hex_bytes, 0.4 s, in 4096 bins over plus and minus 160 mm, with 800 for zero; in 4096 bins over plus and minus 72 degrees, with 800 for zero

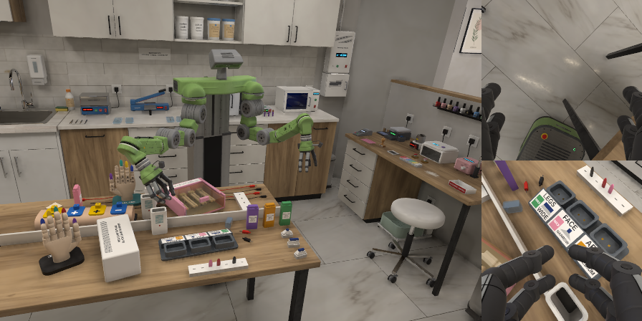R -270 655 1173, 61 78 -16, -30 3 -95, 15, tips 19 -15 146, 18 15 147, -18 15 147, -18 -15 147. L 409 695 1651, 16 96 -22, -52 -10 -85, 126, tips 18 74 147, 18 -74 147, -18 -74 147, -18 74 147. Base. Camera 836, 2 38 93, 100 -5 0

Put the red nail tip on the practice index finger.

7F88067FF800800800E1D8008008008008008008008008008008008007FB8077FC8008008000008008008008008008008008008008008008008A3286930
